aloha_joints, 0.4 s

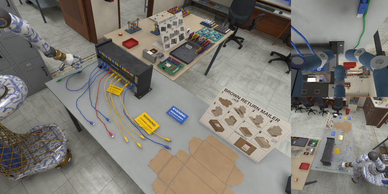R joints 18 40 19 120 21 -22 -89, 616 -11 115, 67 -1 -75, 39 86 34, 22, tips 0 -19 147, 17 9 147, -16 10 147. Torso joints 587. Base. Camera 198 -1026 944, 51 39 -77, 68 -73 8
[0.306, 0.692, 0.334, 2.102, 0.370, -0.387, -1.549, 0.15, 0.000, -0.019, 0.147, 0.017, 0.009, 0.147, -0.016, 0.010, 0.147, 0.587, 0.000, 0.000, 0.000]

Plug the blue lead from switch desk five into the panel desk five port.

[0.198, 0.811, 0.331, 2.099, 0.438, -0.510, -1.559, 0.16, 0.000, -0.019, 0.147, 0.017, 0.009, 0.147, -0.016, 0.009, 0.147, 0.587, 0.000, 0.000, 0.000]
